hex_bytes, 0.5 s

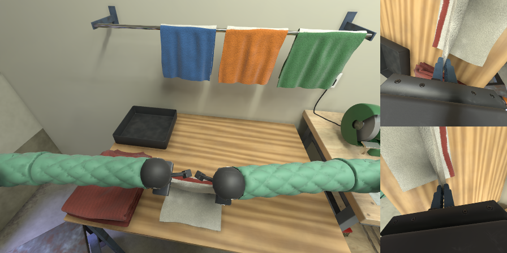R 117 614 341, 7 90 43, 13 -44 89, 4. L -85 614 371, 6 90 43, -13 43 -89, 6. Base. Head 0 41. Camera 1533, 0 66 75, 100 0 0

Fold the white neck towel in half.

80652092A672808800FFF7FAADF93499C7F6804EE7800800800800800
